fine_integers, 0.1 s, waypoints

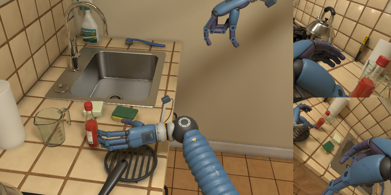R 642 -347 361, 0 0 -100, 100 0 0, 46, tips 15 -1 143, 15 84 142, 7 35 80, -9 31 70. L 973 -152 125, 87 -41 -28, -47 -86 -19, 99, tips 15 16 141, 23 -98 142, 6 -98 142, -10 -99 137. Camera 754 533 747, 13 -81 -58, -99 -15 0
64163,-34678,36149,-22188,-22193,6,4552,1524,-131,14265,1482,8364,14230,661,3477,8035,-857,3141,7041,97267,-15224,12475,22778,-7552,17869,9901,1525,1568,14136,2298,-9827,14213,588,-9839,14204,-1048,-9926,13741

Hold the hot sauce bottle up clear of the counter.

64163,-34686,36201,-22200,-22210,1,4522,1523,-155,14257,1485,8385,14232,668,3434,7909,-903,3159,7049,97250,-15227,12544,22867,-7708,17707,9922,1532,1583,14131,2295,-9826,14212,591,-9772,14206,-1051,-9912,13742
